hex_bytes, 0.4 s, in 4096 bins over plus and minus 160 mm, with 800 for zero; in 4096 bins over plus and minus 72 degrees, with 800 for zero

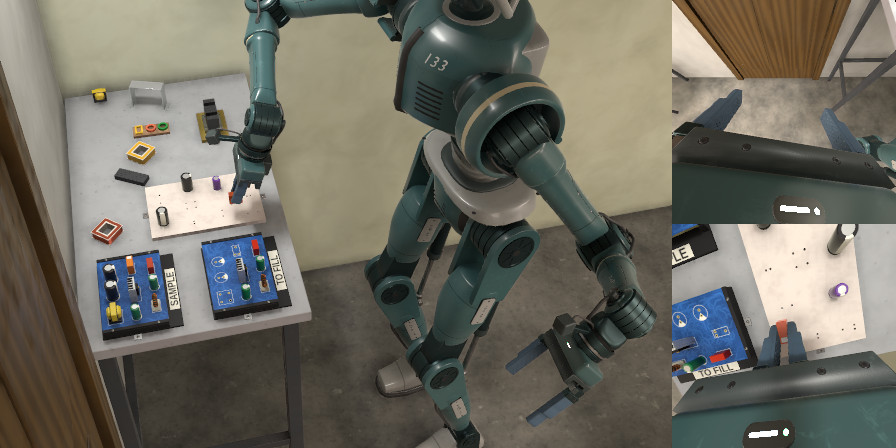R -205 1412 1408, -32 95 -6, -17 0 99, 11. L 307 1284 837, -71 66 -25, -12 23 97, 110. Base. Camera 2300, 0 73 68, 100 0 0

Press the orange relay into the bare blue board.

85265281292E80C494FFF800800800800800800000800800800
